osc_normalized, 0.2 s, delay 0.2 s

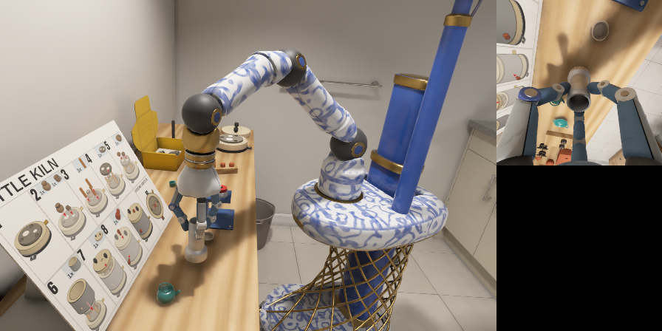R 588 182 954, 2 2 -100, -80 60 -1, 29, tips 0 -23 145, 19 11 145, -19 11 145. Base. Camera 743 761 1368, -38 -83 -40, -92 38 8

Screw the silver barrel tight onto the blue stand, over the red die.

[-0.037, 0.034, 0.073, 0.030, -0.120, 0.186, 0.81, 0.000, 0.013, -0.006, -0.013, -0.013, -0.006, 0.013, -0.006, -0.006, 0.000, 0.000, 0.000]
